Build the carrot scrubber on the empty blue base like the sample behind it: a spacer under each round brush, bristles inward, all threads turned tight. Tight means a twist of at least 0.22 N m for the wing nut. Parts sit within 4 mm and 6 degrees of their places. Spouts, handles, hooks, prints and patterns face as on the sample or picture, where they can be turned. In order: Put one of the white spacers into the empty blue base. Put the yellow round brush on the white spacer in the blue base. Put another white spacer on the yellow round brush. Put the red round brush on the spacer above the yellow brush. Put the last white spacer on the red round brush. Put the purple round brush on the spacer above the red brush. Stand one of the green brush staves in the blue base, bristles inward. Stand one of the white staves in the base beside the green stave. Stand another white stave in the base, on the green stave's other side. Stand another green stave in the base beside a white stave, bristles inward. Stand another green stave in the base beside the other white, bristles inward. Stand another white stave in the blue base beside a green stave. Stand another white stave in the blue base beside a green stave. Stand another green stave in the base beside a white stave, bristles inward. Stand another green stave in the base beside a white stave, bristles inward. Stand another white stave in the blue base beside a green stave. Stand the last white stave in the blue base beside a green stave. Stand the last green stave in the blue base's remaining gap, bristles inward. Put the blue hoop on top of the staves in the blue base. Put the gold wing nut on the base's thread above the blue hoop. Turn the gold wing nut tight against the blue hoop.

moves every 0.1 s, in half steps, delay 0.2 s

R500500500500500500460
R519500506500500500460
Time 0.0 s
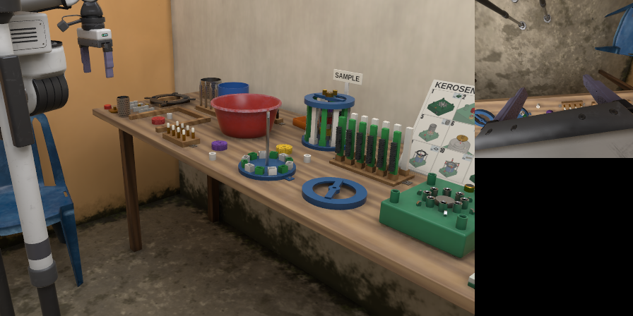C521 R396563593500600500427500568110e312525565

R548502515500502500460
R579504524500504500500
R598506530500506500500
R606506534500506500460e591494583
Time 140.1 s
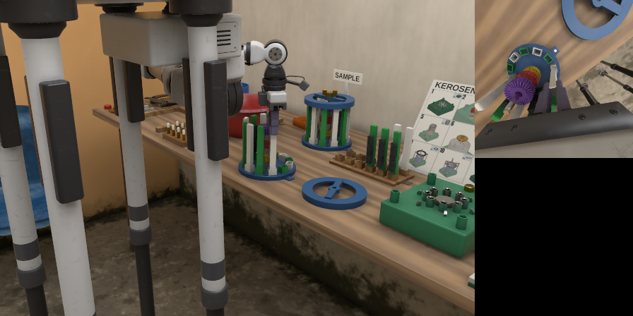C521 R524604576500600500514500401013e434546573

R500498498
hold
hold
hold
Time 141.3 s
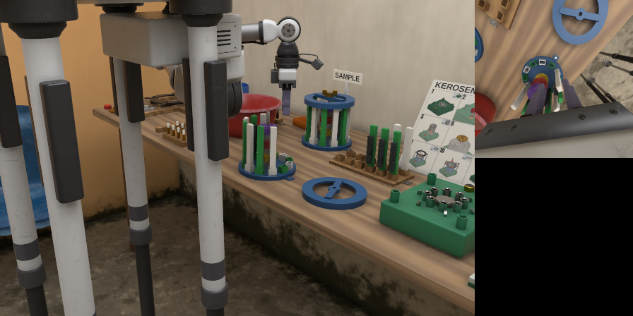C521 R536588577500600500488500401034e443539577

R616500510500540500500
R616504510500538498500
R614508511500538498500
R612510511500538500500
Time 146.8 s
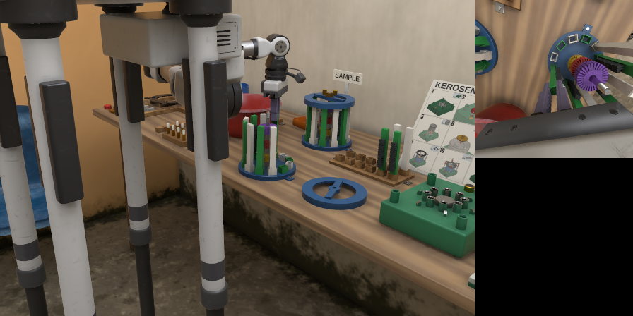C521 R528603611500600500462500407011e443551579

hold
hold
hold
R498470500
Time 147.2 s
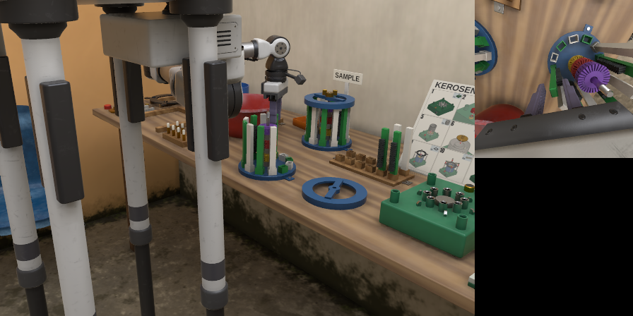C521 R529604610500600500462500407034e443551579

R502440498500502500500
R519426492500508500500
R540434482500516500500
R569450471500520500500
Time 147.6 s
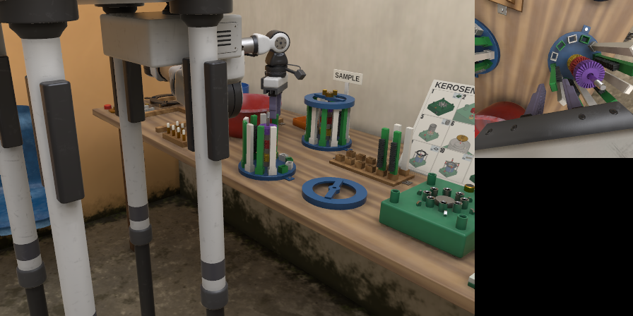C521 R528600611500600500462500407034e443548579

R589466461500520500500
R600480456498520500500
R604490453498520500500
R604498453500518500500
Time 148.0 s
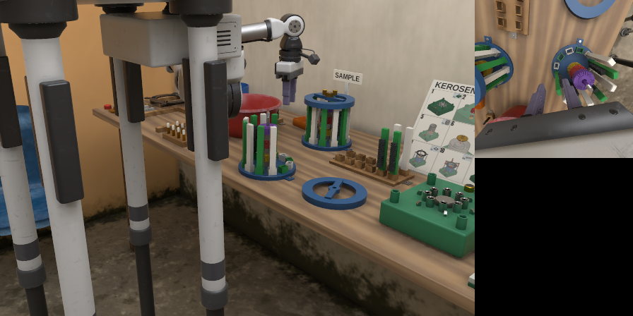C521 R539588606500600500452500412034e454542583

R604502453500518500500e592502517
R602502456500516500500e596504512
R602506454500516498500
R602508454500516498500
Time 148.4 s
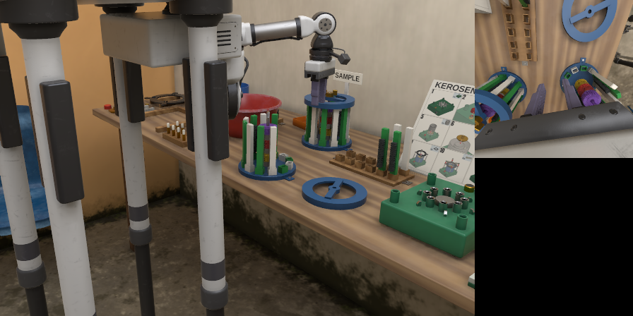C521 R563586595500600500440500420034e473540588

R600510456500516500500
R598512458500516500500
R594516458500516500500
R590520459500516498500
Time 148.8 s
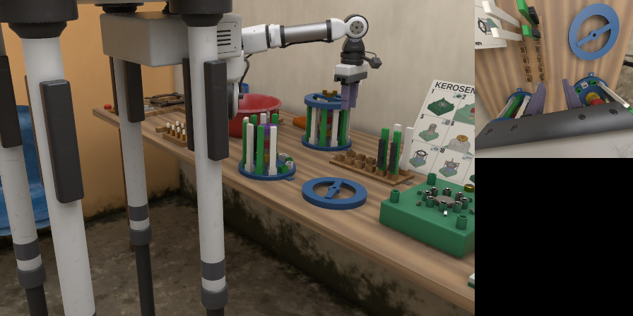C521 R584587586500600500431500428034e493541588

R585528461500514498500
R561540472500510498500
R537550484
R514554495502502500500
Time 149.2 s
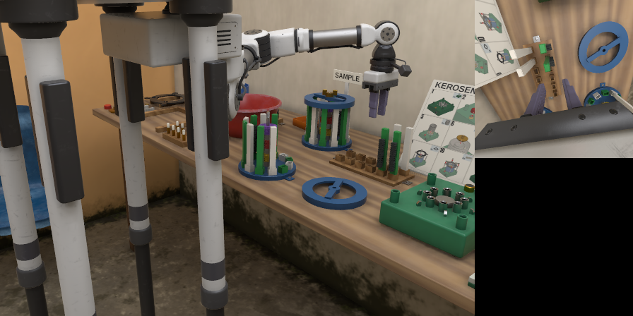C521 R602591578500600499423500436034e512543585

R504552498
R500534500
R500514500
hold
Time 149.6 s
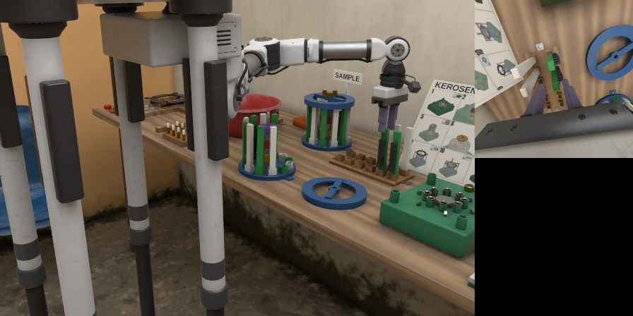C521 R607602576500600500422500438034e517548584

R498500500500500500466
hold
hold
hold
hold
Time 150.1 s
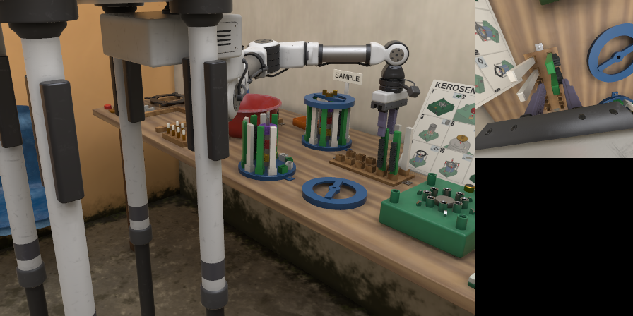C521 R607604576500600500422500438034e516549584

hold
hold
hold
hold
